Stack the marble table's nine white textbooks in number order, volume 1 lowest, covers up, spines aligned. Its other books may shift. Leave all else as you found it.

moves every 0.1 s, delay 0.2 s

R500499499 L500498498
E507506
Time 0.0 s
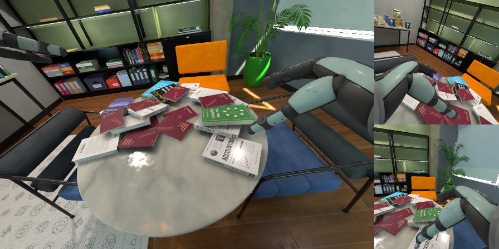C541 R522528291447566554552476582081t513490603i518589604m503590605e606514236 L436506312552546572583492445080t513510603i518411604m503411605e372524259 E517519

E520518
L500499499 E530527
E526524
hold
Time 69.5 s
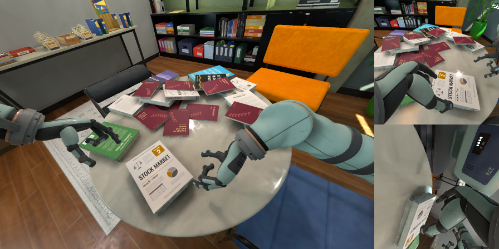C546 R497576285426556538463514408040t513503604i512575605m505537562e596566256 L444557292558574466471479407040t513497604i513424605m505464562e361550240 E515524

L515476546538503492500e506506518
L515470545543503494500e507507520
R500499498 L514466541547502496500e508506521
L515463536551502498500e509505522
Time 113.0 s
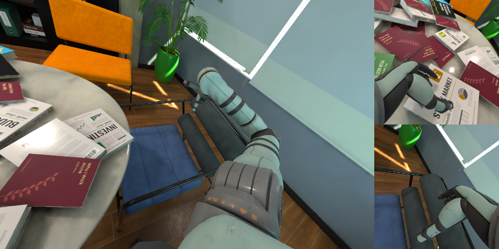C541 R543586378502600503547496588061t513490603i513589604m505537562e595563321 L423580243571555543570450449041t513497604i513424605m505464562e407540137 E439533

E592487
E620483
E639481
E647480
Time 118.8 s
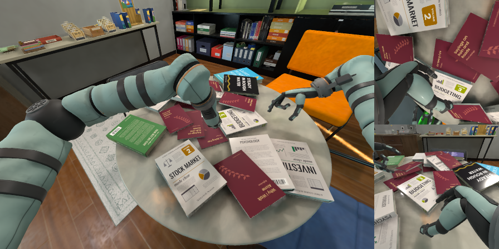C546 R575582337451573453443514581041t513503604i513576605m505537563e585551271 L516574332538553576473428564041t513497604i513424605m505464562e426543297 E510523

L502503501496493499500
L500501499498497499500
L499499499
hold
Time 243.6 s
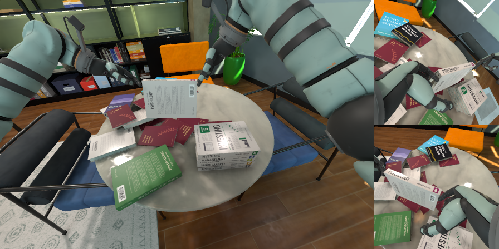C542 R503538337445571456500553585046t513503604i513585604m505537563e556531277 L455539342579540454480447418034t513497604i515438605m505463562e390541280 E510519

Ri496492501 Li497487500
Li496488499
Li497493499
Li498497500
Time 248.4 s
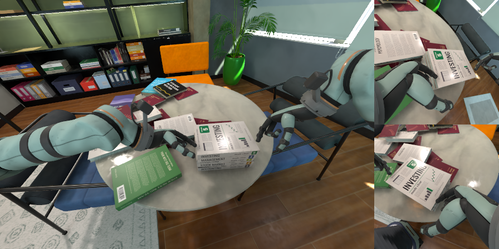C542 R545568304452570447485553584041t513503604i513576606m505537563e604565255 L496568302585539466491447416041t513497604i513424605m505463562e385551277 E510519

R505498499 L495498498
R504497499 L496497499
R503493499 L497493499
R501489499 L499489499
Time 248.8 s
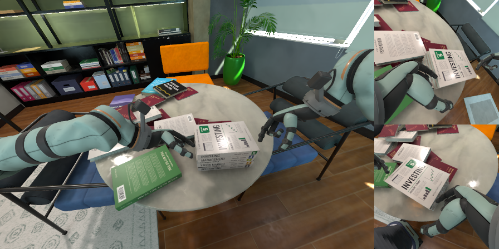C542 R547568304452570447485553584041t513503604i513576606m505537563e605565254 L494568302585539466491447416041t513497604i513424605m505463562e384551276 E510519

R501482499 L499482498
R502477499 L498477499
R504476499e499485505 L496476499
R504479499e498488505 L495479499
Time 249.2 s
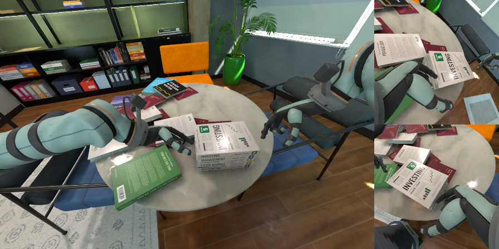C542 R548563304452570447485553584041t513503604i513576606m505537563e606561254 L493564302585539466491447416041t513497604i513424605m505463562e384548275 E510519

R503487499 L497487499
hold
hold
hold
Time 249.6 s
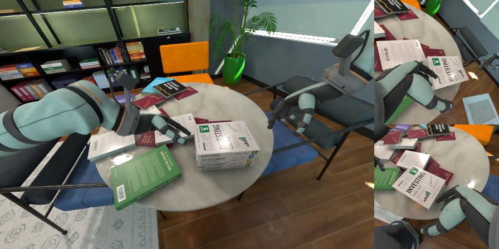C542 R549555304452570447485553584041t513503604i513576606m505537563e606554255 L492556302585539466491447416041t513497604i513424605m505463562e383543274 E510519

B501497504
B503489515
B507477530
B511466545
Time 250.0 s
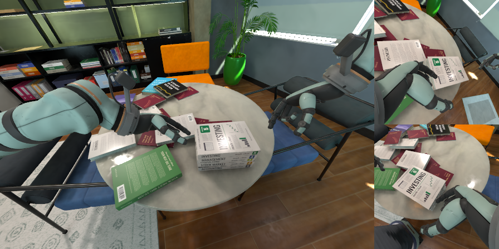C542 R550555304452570447485553584041t513503604i513576606m505537563e607555255 L492555302585539466491447416041t513497604i513424605m505463562e384543275 E510519

B514458556
B516452564
L500498499 B518450568
B517451567
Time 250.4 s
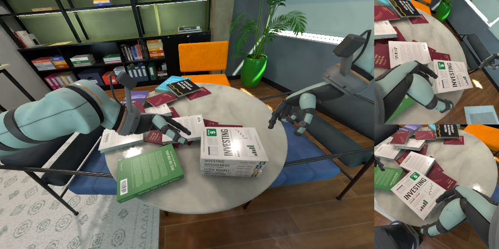C542 R550555304452570447485553584041t513503604i513576606m505537563e605555252 L492556302585539466491447416041t513497604i513424605m505463562e383543277 E510519

B516454561
B513461553
B510470541
B506480526
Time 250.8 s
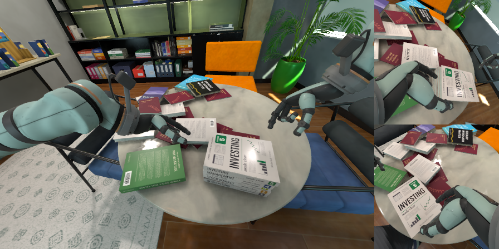C542 R549555304452570447485553584041t513503604i513576606m505537563e605555253 L491555302585540466491447416041t513497604i513424605m505463562e382543276 E510519

B503492511
hold
R497497499
hold
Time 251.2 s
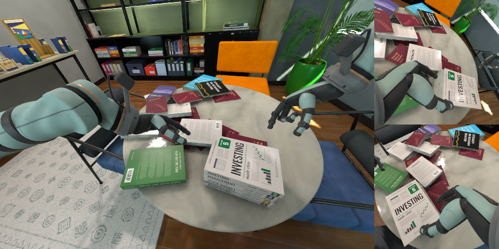C542 R549555304452570447485553584041t513503604i513576606m505537563e605554255 L491555302585540466491447416041t513497604i513424605m505463562e382543274 E510519

hold
hold
hold
hold
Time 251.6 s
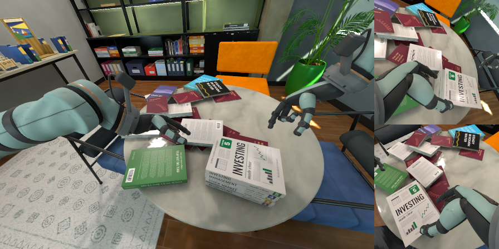C542 R549555304452570447485553584041t513503604i513576606m505537563e606554255 L492555302585539466491447416041t513497604i513424605m505463562e383543274 E510519

E498500
E484506
E464514
E450519
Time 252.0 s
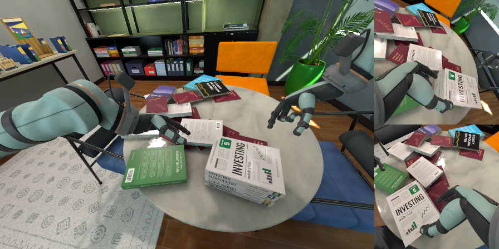C542 R549555304452570447485553584041t513503604i513576606m505537563e606554256 L491555302586539466491447416041t513497604i513424605m505463562e383543274 E509519

E457517
hold
hold
hold
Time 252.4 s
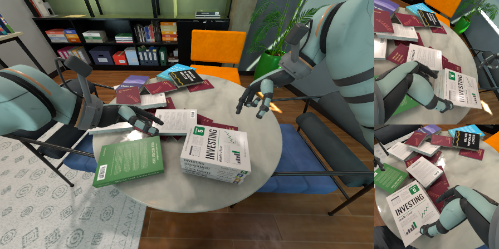C546 R535553313462570440471553580041t513503604i513576606m505537563e599553275 L478554301590539481506447416041t513497604i513424605m505463562e376542255 E499523

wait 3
R500499500 L500499500
R496502503500501500500 L497502505502502501500
R492505508501502500500 L494505511504504502500
R486510516502504499500 L489510520507507503500
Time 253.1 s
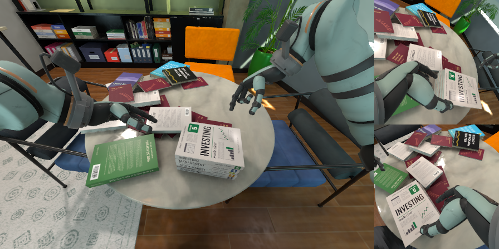C547 R533553314463570439469553579041t513503604i513576606m505537563e598553277 L476554301590539483507447416041t513497604i513424605m505463562e375542253 E497524

R481514522502506499500 L484515528510509505500
R476518526502507499500 L481518533512511506500
R474520529502508499500e465517513 L481519534513512506500
R474520530503508499500 L481519534513511506500
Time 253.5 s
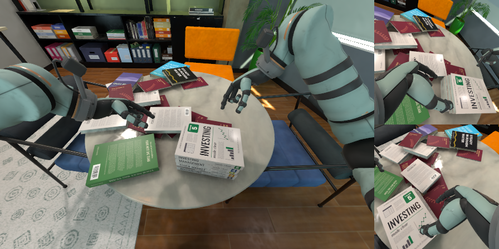C547 R527558321460571442474552582041t513503604i513576606m505537563e591556280 L471559309586546478501456410041t513497604i513424605m505463562e376547254 E497524

R474520529503508499500 L481519535514511506500
R475518527503507499500 L482519535514512506500
R478517524503506499500 L482519534513512506500
R484512517503505499500 L483518533513511507500
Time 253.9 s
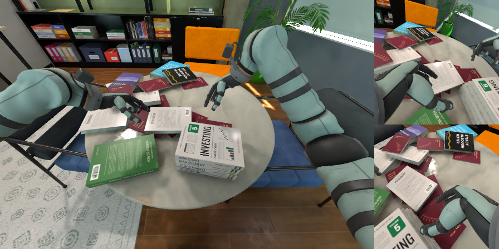C547 R515568335455573449485550585041t513503604i513576606m505537563e577562285 L463569325577558473486474404041t513497604i513424605m505463562e380556258 E497524

R490507510502504499500 L485516530512510506500
R496502504 L489511522509507504500
L493506513506504503500
R501498499 L497501506504502502500
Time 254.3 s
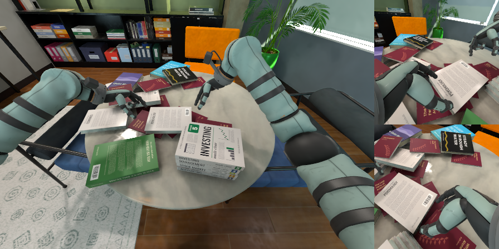C547 R508574343453575454492548587041t513503604i513576606m505537563e568563287 L454578340567569472471490405041t513497604i513424605m505463562e388563264 E497524

hold
hold
hold
R500504498 L501504499
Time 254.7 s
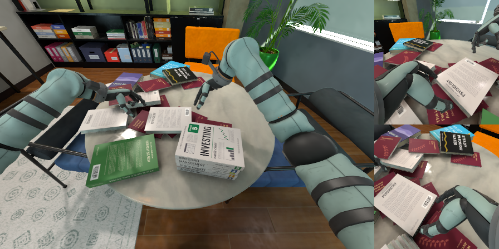C547 R508574344453576454492548587041t513503604i513576606m505537563e567563287 L452580344563573473467494406041t513497604i513424605m505463562e391564267 E497524

R500510498 L501510499
R500515499 L501515499
R500517499 L501517499
R501516498 L501515498
